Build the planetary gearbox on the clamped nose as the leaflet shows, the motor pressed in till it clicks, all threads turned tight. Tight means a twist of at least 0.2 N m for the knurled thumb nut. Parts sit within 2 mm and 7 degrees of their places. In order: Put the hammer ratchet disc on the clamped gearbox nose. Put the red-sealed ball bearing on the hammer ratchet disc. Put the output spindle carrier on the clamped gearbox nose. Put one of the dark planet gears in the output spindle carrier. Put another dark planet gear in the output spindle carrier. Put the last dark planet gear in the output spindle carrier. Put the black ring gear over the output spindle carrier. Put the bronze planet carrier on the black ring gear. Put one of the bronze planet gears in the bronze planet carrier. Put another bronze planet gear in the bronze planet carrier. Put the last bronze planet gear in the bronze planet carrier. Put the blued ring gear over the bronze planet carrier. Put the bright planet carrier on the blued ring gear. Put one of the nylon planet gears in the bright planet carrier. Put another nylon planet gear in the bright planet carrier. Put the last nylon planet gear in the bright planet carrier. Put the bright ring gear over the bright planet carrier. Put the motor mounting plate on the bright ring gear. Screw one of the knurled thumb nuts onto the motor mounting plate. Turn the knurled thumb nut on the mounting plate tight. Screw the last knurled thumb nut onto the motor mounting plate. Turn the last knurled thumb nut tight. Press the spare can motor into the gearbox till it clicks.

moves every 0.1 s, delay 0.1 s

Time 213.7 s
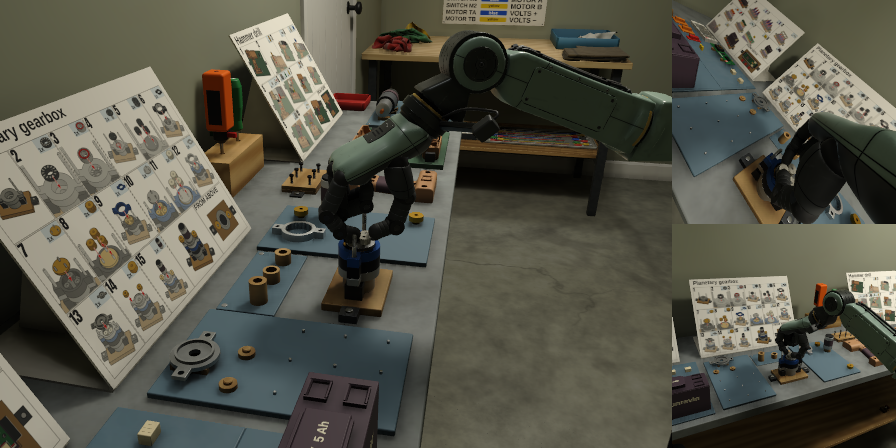C525 R508590430494600499401494484003t522540629i525569630m508554576r487552567e624556442

hold
hold
hold
Rt500503499i500498499
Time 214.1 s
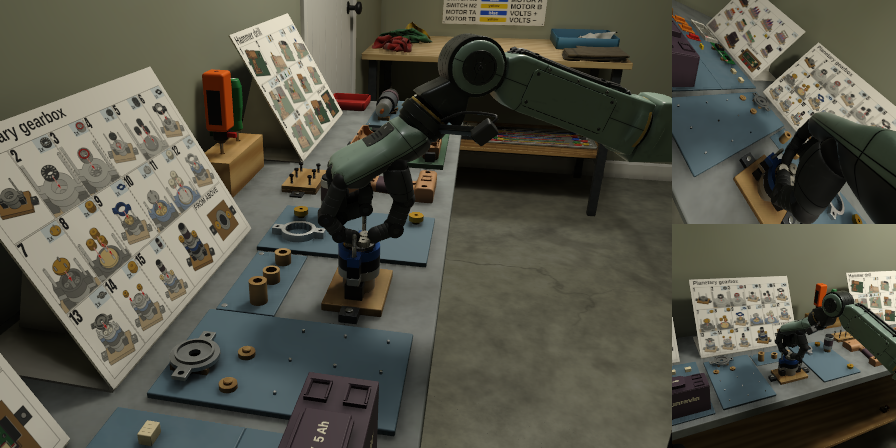C525 R508591430494600499401494484003t522540629i525569630m508554576r487552567e624556442

Rt499500500i500499500
Rt500499500i500501500
hold
Rt501498500i500502500
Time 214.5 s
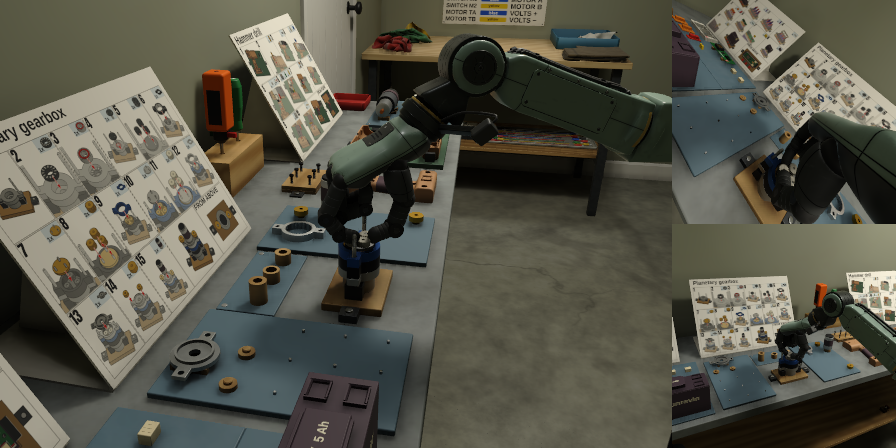C525 R508591430494600499401494484004t522539629i524570630m508554576r487552567e624556442

Rt500497500i499505500m500499506r500498505
Rt500499500m500499507r500498506
Rm500500507r500499506
R500493500t500501500m500500507r500499507
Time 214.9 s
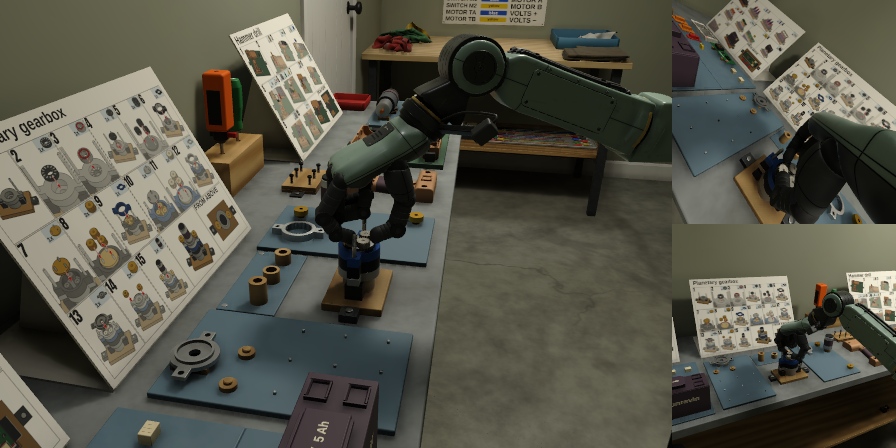C525 R508591430494600499401494484007t522537629i524574631m508553583r487550573e624556442

R500481500m500500506r500499506
R500473500m500500503r500499505
R500473500m500500502
R499480500
